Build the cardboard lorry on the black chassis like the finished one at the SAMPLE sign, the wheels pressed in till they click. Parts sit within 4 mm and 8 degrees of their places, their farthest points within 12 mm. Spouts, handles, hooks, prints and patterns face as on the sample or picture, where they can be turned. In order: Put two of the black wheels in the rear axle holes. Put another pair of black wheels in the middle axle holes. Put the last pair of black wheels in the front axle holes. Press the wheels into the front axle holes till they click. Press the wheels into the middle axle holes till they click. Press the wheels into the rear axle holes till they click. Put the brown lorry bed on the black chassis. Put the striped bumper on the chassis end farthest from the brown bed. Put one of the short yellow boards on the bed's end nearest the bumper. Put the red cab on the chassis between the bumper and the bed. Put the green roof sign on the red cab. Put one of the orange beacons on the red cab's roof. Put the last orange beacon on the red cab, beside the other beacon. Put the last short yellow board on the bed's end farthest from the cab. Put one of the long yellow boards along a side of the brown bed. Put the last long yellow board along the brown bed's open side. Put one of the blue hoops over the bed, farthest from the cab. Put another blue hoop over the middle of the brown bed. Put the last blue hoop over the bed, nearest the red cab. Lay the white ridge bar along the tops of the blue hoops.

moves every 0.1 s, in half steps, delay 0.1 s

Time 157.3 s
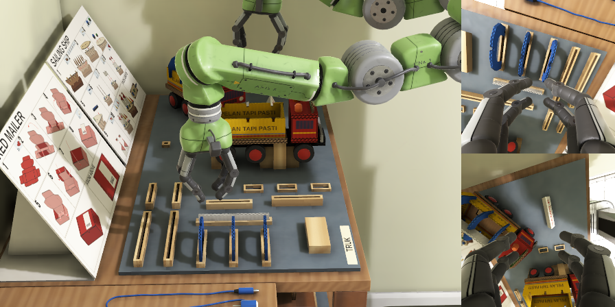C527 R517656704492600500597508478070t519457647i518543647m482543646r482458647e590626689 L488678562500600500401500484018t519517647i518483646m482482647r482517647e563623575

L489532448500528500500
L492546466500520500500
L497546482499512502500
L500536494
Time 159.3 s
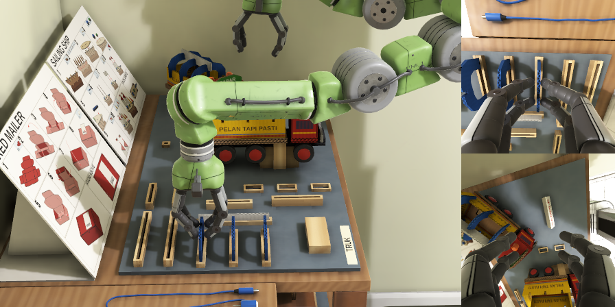C527 R517656704492600500597508478070t519457647i518543647m482543646r482458647e590626689 L485690554500600500400500501006t519509647i518488647m482489647r482511647e561626572

Lt500495500i500506500m500506500r500494500
Lt500498499i500503499m500503499r500498499
Lt500492496i500511495m500512494r500489495
Lt500486493i500519490m500521489r500481490
Lt500483491i500523487m500525486r500476487
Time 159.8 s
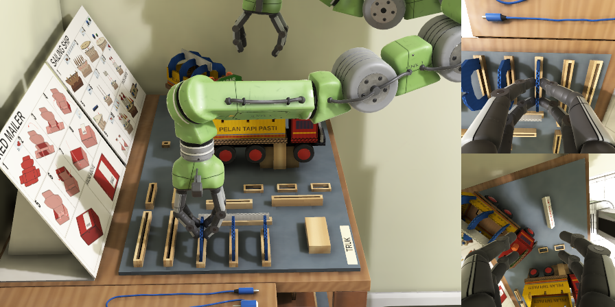C527 R517656704492600500597508478070t519457647i518543647m482543646r482458647e590626689 L485690554500600500400500501001t519507647i518491647m482491647r482508647e561626572

Lm500524487r500477487
L504490501
L504474501
L505456512
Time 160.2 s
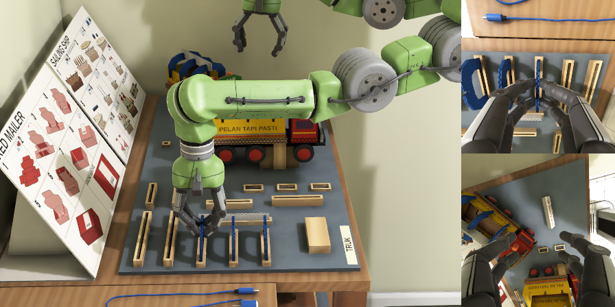C527 R517656704492600500597508478070t519457647i518543647m482543646r482458647e590626689 L485688554500600500400500501000t519506647i518491646m482492647r482507646e561626572

L506440529
L508440555
L510448583
L511456600501500498500
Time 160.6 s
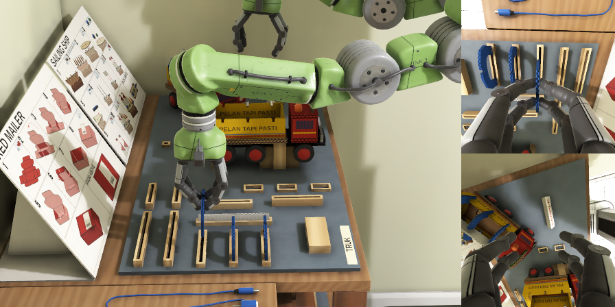C527 R517656704492600500597508478070t519457647i518543647m482543646r482458647e590626689 L487676565499600500400499501000t519506647i518491646m482492647r482507646e563622577

L512458604
L512458604
L514458603
L514460603503500499500
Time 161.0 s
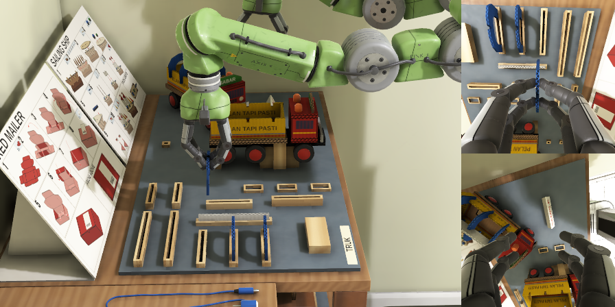C527 R517656705492600500597508478070t519457647i518543647m482543646r482458647e590626689 L489667588500600500400500501000t519506647i518491646m482492647r482507646e565620586

L512460602
L512458602
L513458600
L515458601
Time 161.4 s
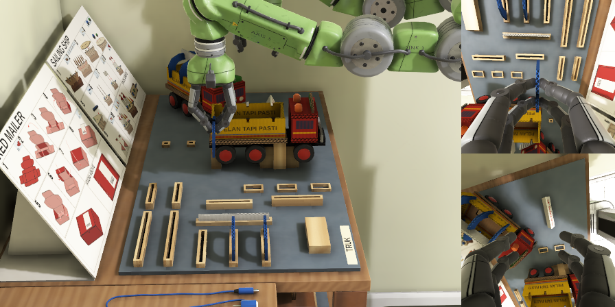C527 R517656705492600500597508478070t519457647i518543647m482543646r482458647e590626689 L492658610500600500400500501000t519506647i518491646m482492647r482507646e565616595

L512458602
L513460600
Re497502501 L512464596e491460543
L510484581e493474537
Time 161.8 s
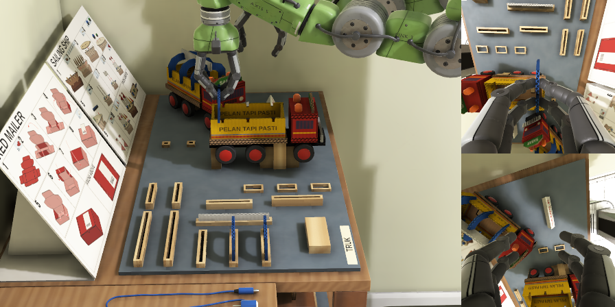C527 R517656705492600500597508478070t519457647i518543647m482543646r482458647e590627689 L494650632500600500400500501000t519506647i518491646m482492647r482507646e563609605

L509514559e495502528
L508534534
L504532514
L502524501
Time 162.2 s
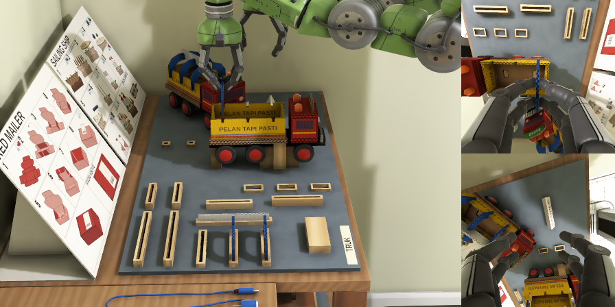C527 R517656705492600500597508478070t519457647i518543647m482543646r482458647e590627689 L495655641501600500400501501000t519506647i518491646m482492647r482507646e563611609

hold
hold
hold
hold
hold
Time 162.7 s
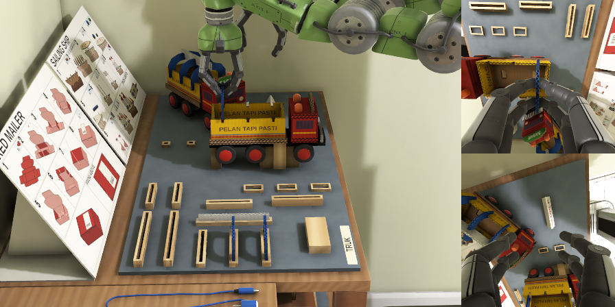C527 R517656705492600500597508478070t519457647i518543647m482543646r482458647e590627689 L495656641500600501400500501000t519506647i518491646m482492647r482507646e563612609

L503500497
hold
L501498496
hold
L503498497
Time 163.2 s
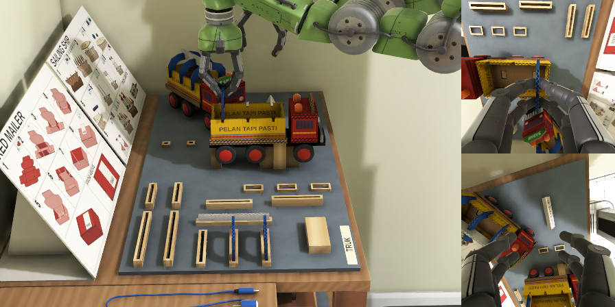C527 R517656705492600500597508478070t519457647i518543647m482543646r482458647e590627689 L495656641500600501400500501000t519506647i518491646m482492647r482507646e563612609

hold
L503500499501502498500
L500502500502502494500
L500504500502502494500
L501506498
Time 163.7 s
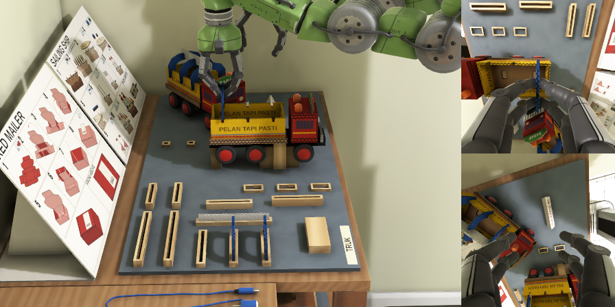C527 R517656705492600500597508478070t519457647i518543647m482543646r482458647e590627689 L495657641502600501400502502000t519506647i518491646m482492647r482507646e562611609

L501506498
L503504499
L503502497
hold
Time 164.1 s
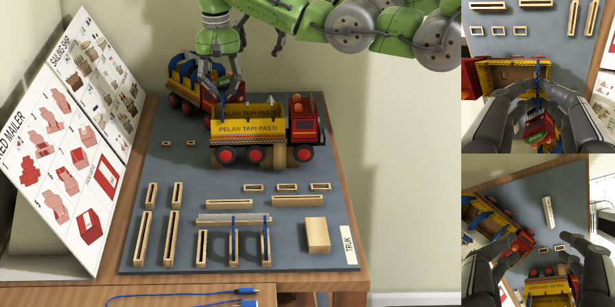C527 R517656705492600500597508478070t519457647i518543647m482543646r482458647e590627689 L495658641504600501400504502000t519506647i518491646m482492647r482507646e562612609

hold
L503500499
L503504499
L503510499498500499500
L503516499
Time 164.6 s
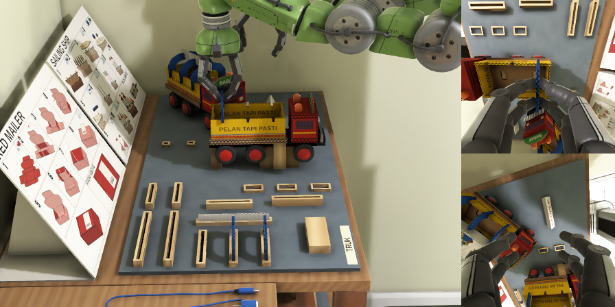C527 R517656705492600500597508478070t519457647i518543647m482543646r482458647e590627689 L495659641504600501400504502000t519506647i518491646m482492647r482507646e561612609

L503518497
L503518497
L505518497
L503510499
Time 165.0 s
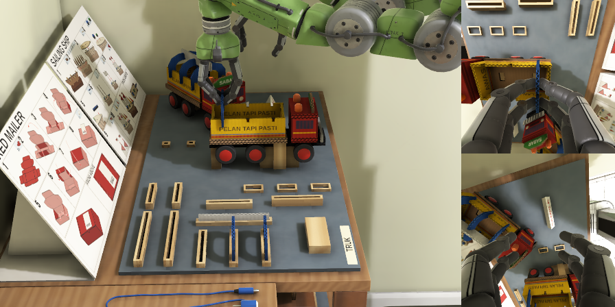C527 R517656705492600500597508478070t519457647i518543647m482543646r482458647e590627689 L495662641504600501400504502000t519506647i518491646m482492647r482507646e562614609

hold
hold
Lt500488494i500517492m500518491r500483492
L503502499t500496499i500506498m500507498r500494498
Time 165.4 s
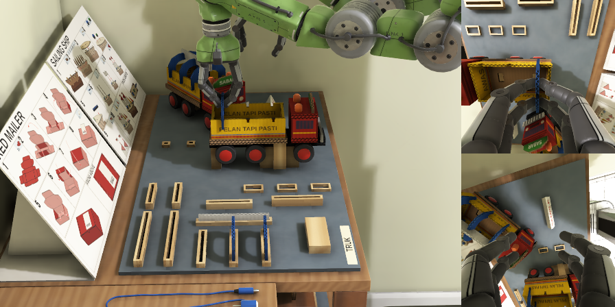C527 R517656705492600500597508478070t519457647i518543647m482543646r482458647e590627689 L495662641504600500400504502000t519507647i518491647m482491647r482507647e562614609

Lt500501500i500499500m500499500r500501500
L503500499t500501500i500499500m500499500
Lt500502499i500499499m500499499r500501499
Lt500502500i500498500m500498500r500502500
Lt500506500i500495500m500495500r500506500
Lt500508500i500492500m500493500r500508500
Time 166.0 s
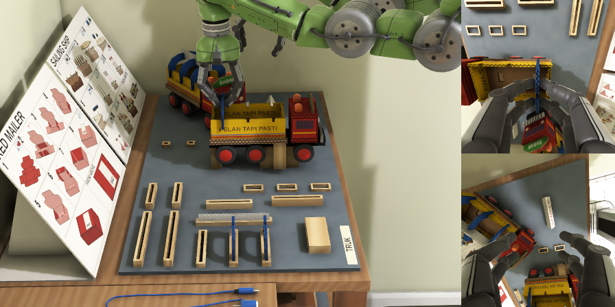C527 R517656705492600500597508478070t519457647i518543647m482543646r482458647e590627689 L495663641504600500400504502005t519509646i518488646m482489647r482509646e562614609

Li500495500
Li500498500m500497500
L503496497r500501500
L503486497
